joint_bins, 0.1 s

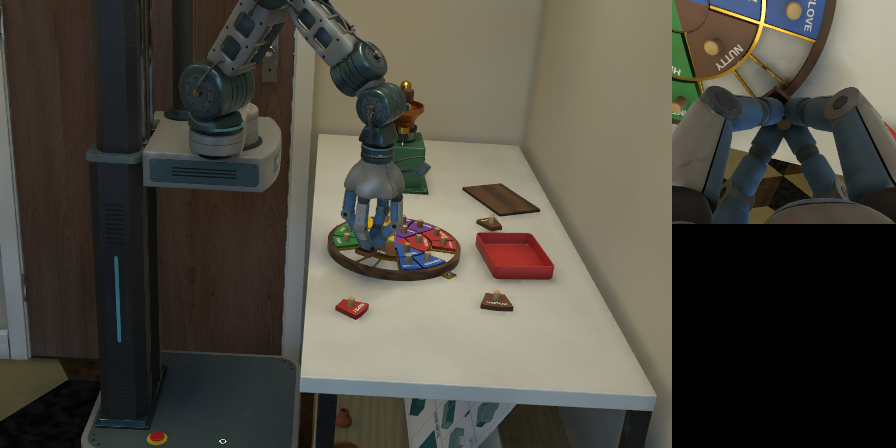R joints 91 -61 25 113 0 42 86, 367 -351 76, 0 0 -100, -45 -89 0, 7, tips 0 -13 156, 13 0 157, 0 12 157, -13 0 157. Torso joints 591. Base. Camera 249 -1911 783, 3 92 -40, 100 -1 6

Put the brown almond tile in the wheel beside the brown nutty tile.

126 126 130 131 128 123 131 0 128 128 128 128 128 128 128 128 128 128 128 128 128 128 128 128
